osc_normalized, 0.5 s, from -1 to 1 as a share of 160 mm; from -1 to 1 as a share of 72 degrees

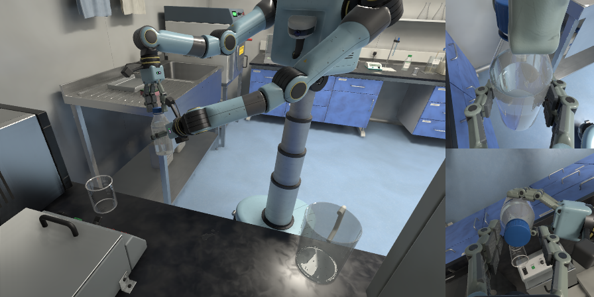R 643 -64 242, 0 25 -97, -40 89 23, 54. L 647 -54 144, 29 -80 -52, -95 -30 -7, 64. Camera 845 735 557, -44 -74 -51, -87 49 4

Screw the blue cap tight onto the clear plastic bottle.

[-0.004, -0.077, 0.142, 0.000, 0.000, 0.000, -0.34, 0.003, 0.007, -0.001, 0.001, 0.001, -0.006, -0.05]
